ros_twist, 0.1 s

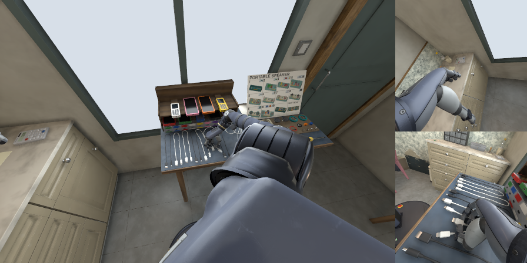R 301 -474 -4, -28 32 -91, 69 72 4, 4, tips 19 33 106, 18 60 108, 6 44 67, -10 41 60, -22 40 55. L 606 61 455, 0 0 -100, -100 0 0, 96, tips 15 12 123, 21 -106 124, 4 -106 125, -13 -107 122, -28 -104 102. Base. Head -53 50. Camera 95 -60 691, 39 -51 -76, -79 -61 0

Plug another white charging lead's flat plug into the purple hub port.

right_twist: {linear: {x: -0.001, y: -0.008, z: 0.016}, angular: {x: 0.00, y: 0.00, z: 0.00}}
right_gripper: {position: 0.000}
right_thumb: {thumb_x: 0.005, thumb_y: 0.048, thumb_z: -0.025}
right_index: {index_x: 0.006, index_y: -0.049, index_z: -0.020}
right_middle: {middle_x: 0.000, middle_y: 0.000, middle_z: 0.000}
right_ring: {ring_x: 0.000, ring_y: 0.000, ring_z: 0.000}
right_little: {little_x: 0.000, little_y: 0.000, little_z: 0.000}
left_twist: {linear: {x: 0.000, y: 0.000, z: 0.000}, angular: {x: 0.00, y: 0.00, z: 0.00}}
left_gripper: {position: 0.096}
left_thumb: {thumb_x: 0.000, thumb_y: 0.000, thumb_z: 0.000}
left_index: {index_x: 0.000, index_y: 0.000, index_z: 0.000}
left_middle: {middle_x: 0.000, middle_y: 0.000, middle_z: 0.000}
left_ring: {ring_x: 0.000, ring_y: 0.000, ring_z: 0.000}
left_little: {little_x: 0.000, little_y: 0.000, little_z: 0.000}
cmd_vel: {linear: {x: 0.000, y: 0.000}, angular: {z: 0.00}}
head: {pan: 0.00, tilt: 0.00}
